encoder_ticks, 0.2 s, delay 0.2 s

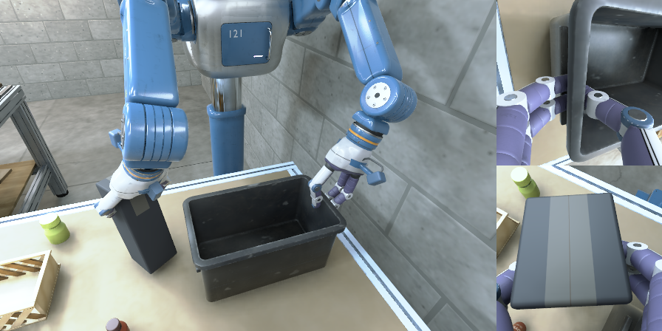R joints 113 7 53 -23 -89 -121, 573 -361 160, -49 -29 -82, -52 85 0, 64, tips 0 -46 145, 12 36 146, -12 36 146. L joints 116 -15 59 37 -54 81, 663 2 125, 0 -41 -91, 0 -91 41, 1, tips 0 5 144, 12 -13 146, -12 -13 145. Torso joints 797. Camera 1000 -277 516, -76 27 -59, 32 95 1
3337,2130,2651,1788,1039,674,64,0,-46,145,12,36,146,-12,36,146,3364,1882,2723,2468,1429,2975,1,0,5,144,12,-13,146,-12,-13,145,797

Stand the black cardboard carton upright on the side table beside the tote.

3310,2128,2603,1790,1016,668,49,0,-33,144,12,28,145,-12,28,145,3361,1881,2717,2466,1426,2978,0,0,-3,140,12,-7,144,-12,-10,144,796
